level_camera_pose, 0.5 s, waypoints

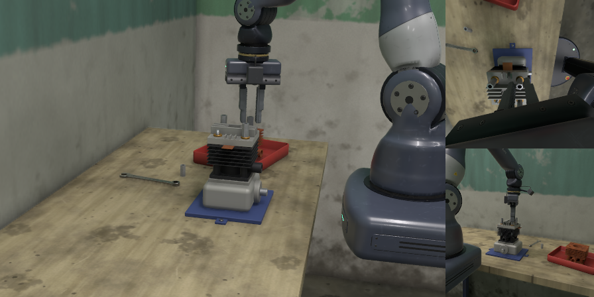R 68 286 1250, 0 100 0, 100 0 7, 21. Base. Camera 1238, 1 27 96, 100 -3 0
R517571562500600500600500507021 B500500500

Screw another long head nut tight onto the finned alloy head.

R517571563500600500600500509000
